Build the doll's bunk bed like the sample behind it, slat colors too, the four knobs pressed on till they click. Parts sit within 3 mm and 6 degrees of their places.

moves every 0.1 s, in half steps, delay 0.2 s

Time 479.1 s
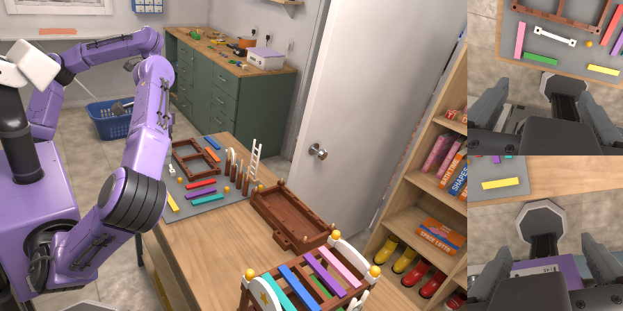C532 R461617429500600500555500416094e468587350 L438621526500600500555500416094e360595514

hold
R500496500 L500496500
R500488500e500490500 L500488500e500490500
R500476500e500476500 L500476500e500476500
R500464500e501462498 L500464500e499462502
R500454500e500452500 L498454499e500452500
R500442500e497448501 L498442499e502446497
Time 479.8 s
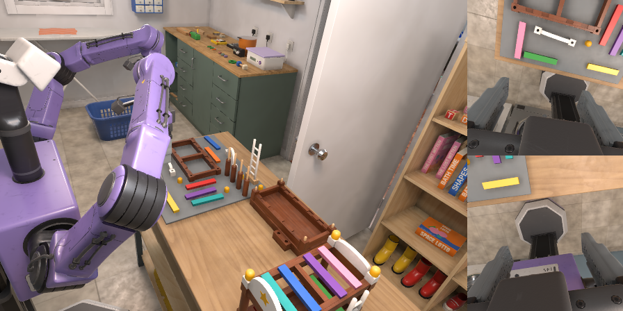C532 R462615429500600500555500416094e468586350 L438619526500600500555500416094e360594514

R500438500e495446501 L500438500e503444495
R498442499e497448501 L500442500e502446497
R498448499e500448500 L500448500e501448498
R500450500e500450500 L500450500e500450500
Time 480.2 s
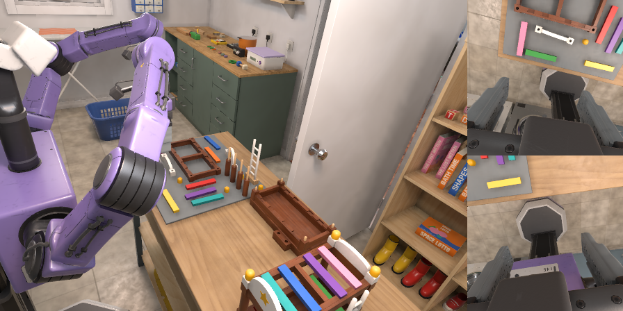C532 R462606429500600500555500416094e468577350 L438610526500600500555500417094e361585514

R500448500e500450500 L500448500e500450500
R500452500e500450500 L501450498e500450500
R500450500e500450500 L501450498e500450500
R501452498e501450498 L500452500e499452502
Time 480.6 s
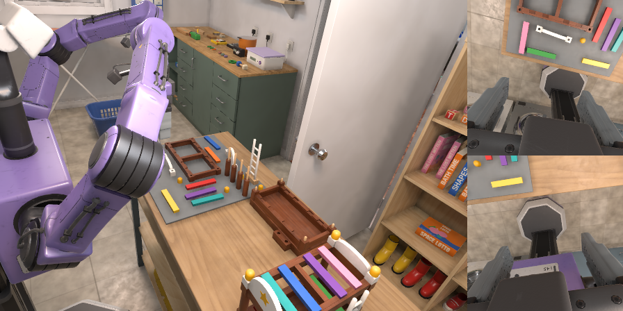C532 R461596429500600500555500416094e467568350 L438600526500600500555500416094e361575514

R501450498e501450498 L500450500e499450502
R500450500e501450498 L500450500e499450502
R500450500e500450500 L500450500e500448500
R500448500e499450502 L500448500e501448498
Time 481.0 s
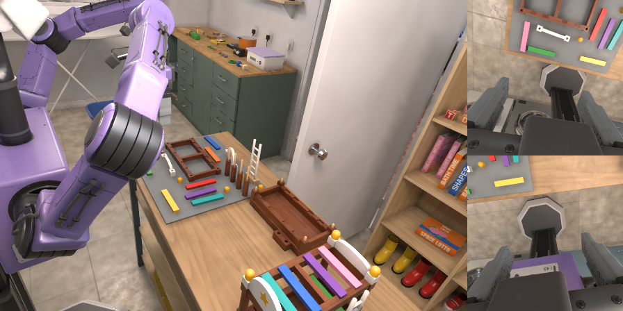C532 R462587429500600500555500416094e468559350 L438591526500600500555500416094e361566514

R500450500e500450500 L500450500e500450500
R500450500e500450500 L498450499e499450502
R498452499e500450500 L498452499e499450502
R500450500e500450500 L500450500e500450500
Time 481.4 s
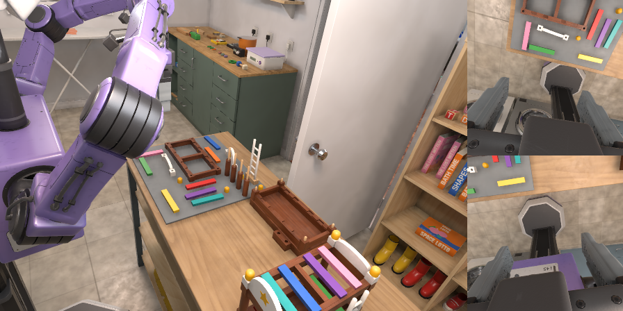C532 R462578429500600500555500416094e468549350 L438582526500600500555500416094e361557513

R500454500e501452498 L500452500e499452502
R500460500e505454499 L500460500e497456505
R500472500e505464499 L500472500e496466507
R500484500 L500484500
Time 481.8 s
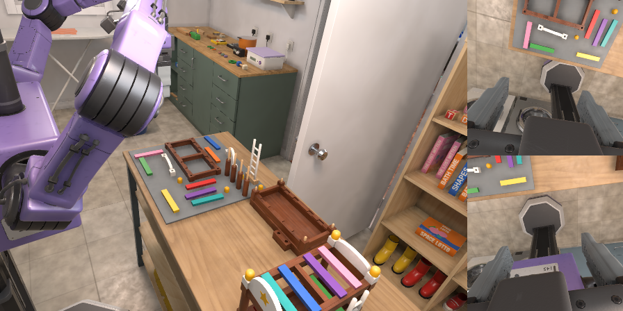C532 R462569429500600500555500416094e468541350 L438573526500600500555500416094e361548514

L500494500
hold
hold
hold
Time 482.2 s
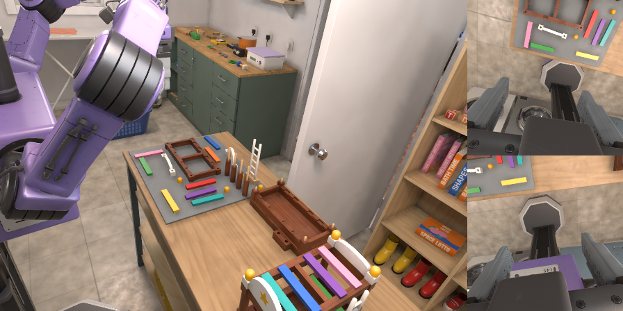C532 R461566429500600500555500416094e468536350 L438570526500600500555500416094e360544515

B500500498
B500500492
B500500480
B500500467
L505498496 B500500455
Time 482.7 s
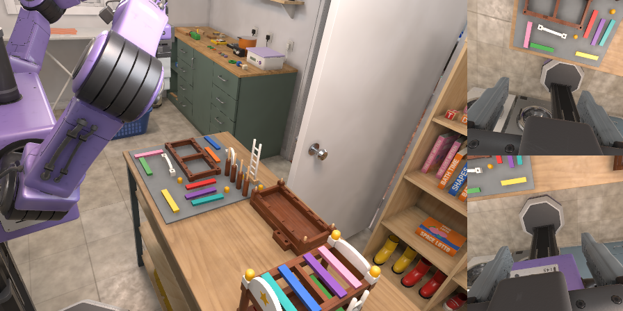C532 R462566429500600500554500416094e468536349 L439570525500600500554500416094e361544515

R503500495 B500500445
B500500436
L501500498 B500500429
R499498497 L501500498 B500500423
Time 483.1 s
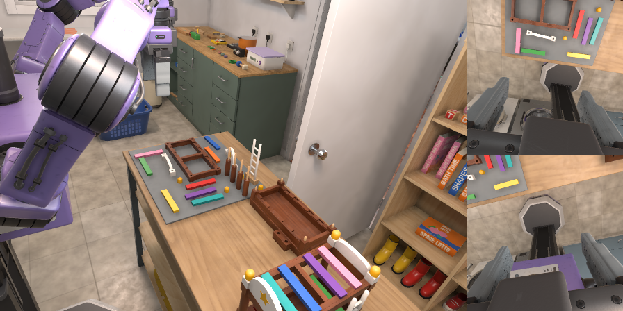C532 R464566419500600500544500410094e461536339 L453570517500600500545500410094e374544515

B500500419
B500500416
B500500415
B500500416
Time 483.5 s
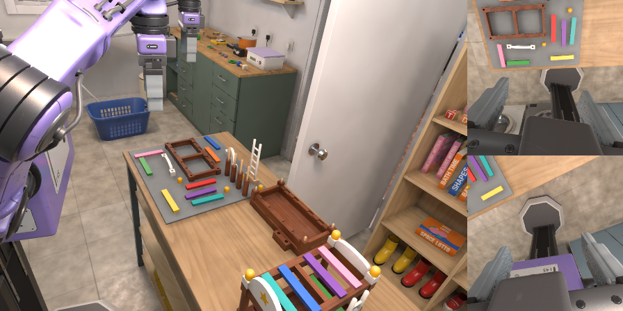C532 R466566400500600500525500403094e447536322 L476570499500600500525500403094e399544513

B500500420
B500500425
B500500432
B500500440
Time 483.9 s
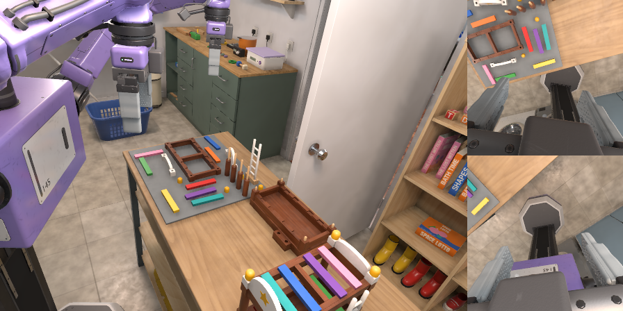C532 R464566379500600500501500400094e427536308 L496570472500600500502500400094e424544505

R499500502 B500500450
L498500503 B500500461
B500500473
B500500485
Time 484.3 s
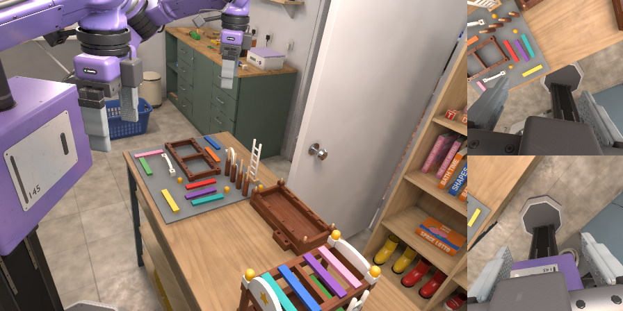C532 R459566364500600500484500401094e410536301 L507570450500600500484500401094e442544495

R501500505 L499500506 B503500490
B510500482
R502500501 L502500501 B520499464
L508502493 B529499446
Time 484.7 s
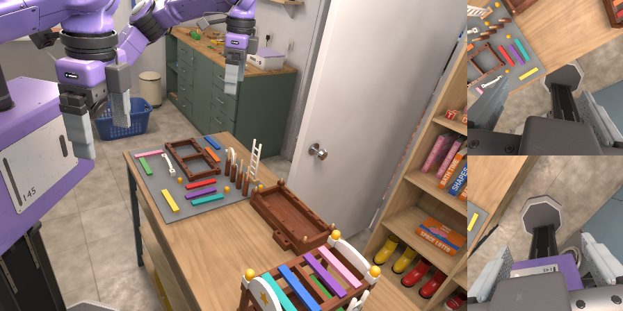C532 R456566360500600500478500402094e404536299 L509570443500600500479500402094e447544491

B535498438
L508502486 B535498438
B530498445
B521499462
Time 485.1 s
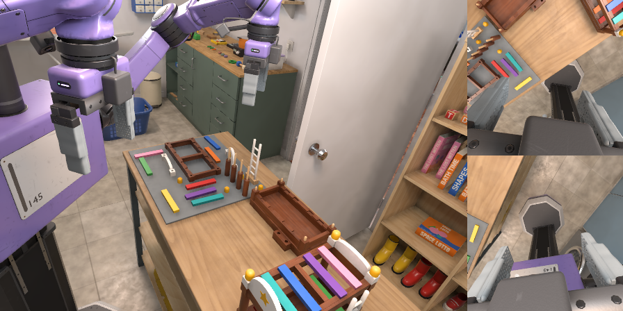C532 R461566348500600500466500406094e401536294 L524570424500600500466500406094e468544479

L490494510 B511500483
L490494513
L495498513
R500498504
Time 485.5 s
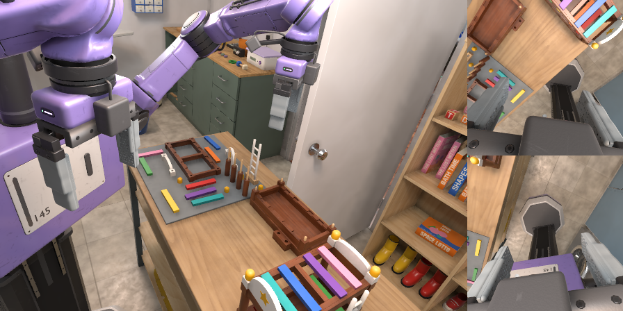C532 R464566334500600501455501411094e398536289 L535570402500600501455500410094e486544465

hold
hold
hold
hold
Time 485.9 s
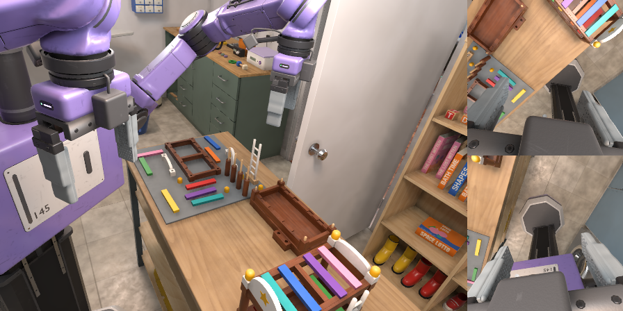C532 R463566336500600500456500410094e398536289 L534570405500600500456500410094e485544466

hold
L499498502
hold
hold
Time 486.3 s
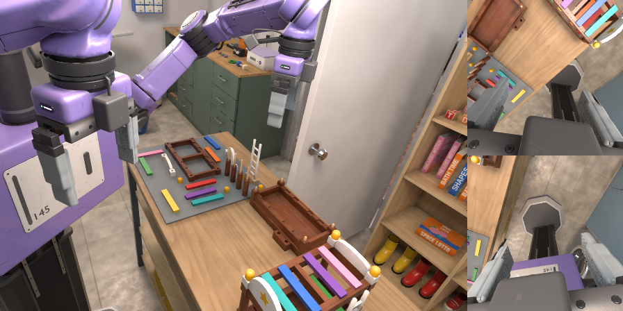C532 R463566335500600500456500410094e398536289 L534570404500600500456500410094e485544466

hold
Le487486495
Le469470489
Le455456481
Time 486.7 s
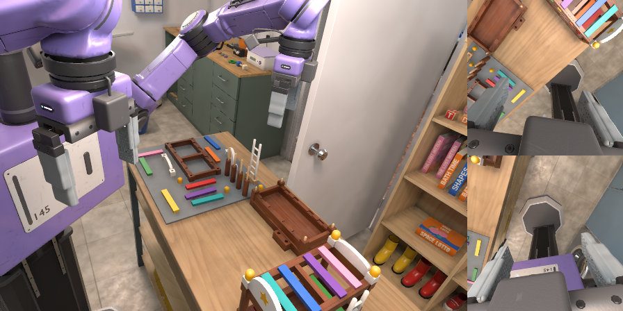C532 R463566335500600500456500410094e398536289 L535570404500600500456500410094e485544466

Le452452475
Le449452468
Le448454463
L500500500e447458455
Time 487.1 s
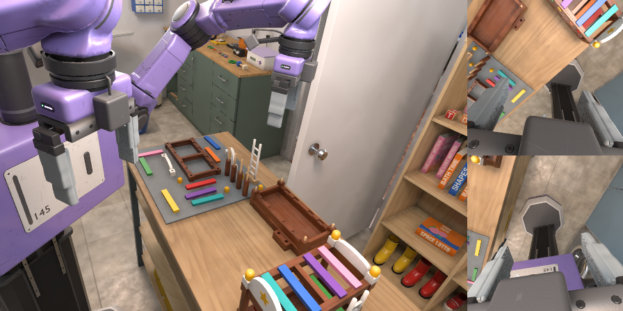C532 R463566335500600500456500410094e398536289 L535570404500600500456500410094e479538463

Le449460449
Le457470454
hold
hold
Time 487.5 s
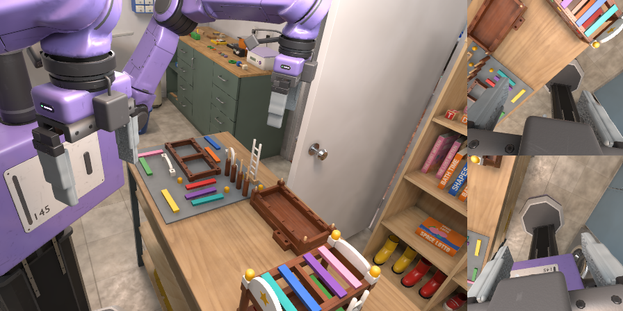C532 R463566335500600500456500410094e398536289 L535570404500600500456500410094e470530455

hold
hold
L501520505500496500460
L503542511500494500460
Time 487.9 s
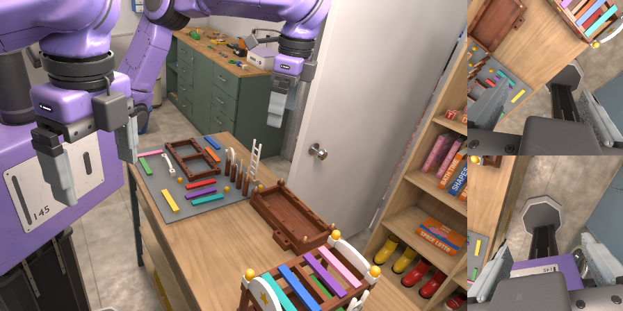C532 R463566335500600500456500410094e398536289 L534570404500600500456500410094e467528452

L506576522500488500460
L511598537500484500479e507512539
L515612555500478500500e519524562
L515612566500478500500e530540584
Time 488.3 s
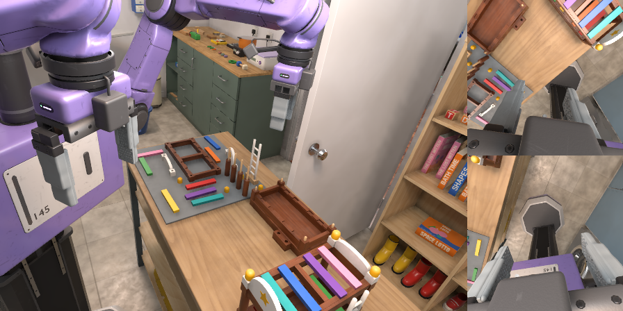C532 R463566335500600500456500410094e398536289 L535576406500600500459500409046e467528454

L510610575500478500500e538564610
L502608580500478500500e542592626
L488604581500478500500e541628644
L476602581500478500500e536664646
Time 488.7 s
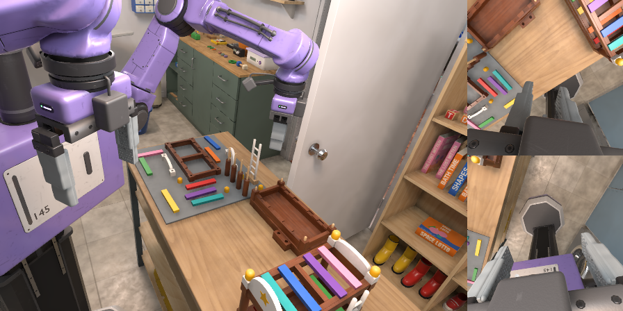C532 R463566335500600500456500410094e398536289 L537596416500600500471500404033e471534467

L462598577500478500500e525702637
L451596576500478500500
L439592573500478500500
L434590570502478501500e465742549
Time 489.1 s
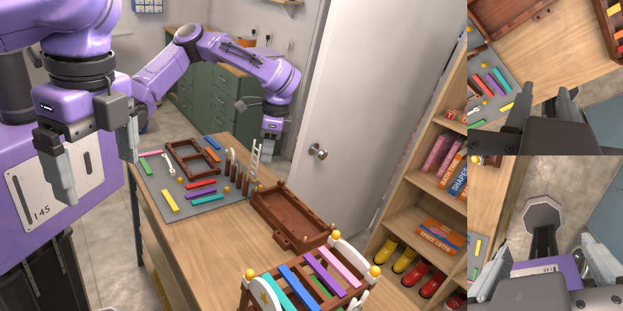C532 R463566335500600500456500410094e398536289 L534615431499600500485500401033e478561493

L429588570503478499500e436700527
L427586573503476499500e404642523
L424584579502476501500e380600523
L423582580503478502500e368572520
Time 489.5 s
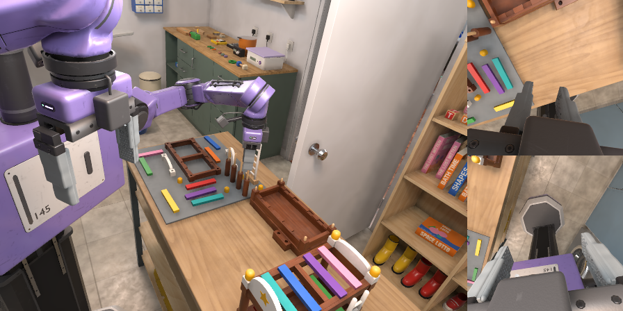C532 R463566335500600500456500410094e398536289 L523631443500600499498499400033e473605504

L425584581502478504500e361552512
L429584582503478502500e356540502
L433584584501478503500e353530491
L436584586502480501500e359520480
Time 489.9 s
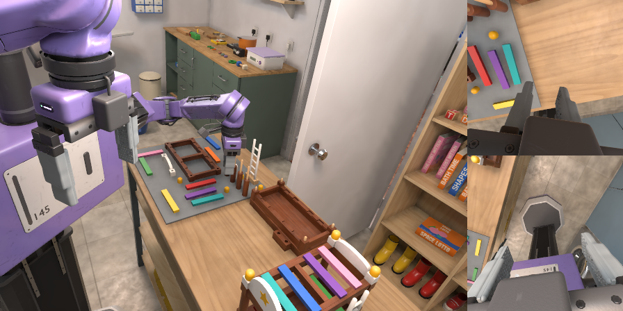C532 R463566335500600500456500410094e398536289 L510646457501600499513499401033e450621508

L438584587502480501500e365510473
L441586586502480501500e380476479
L444586585501478503500e400416502
L449588588502478501500e424370519
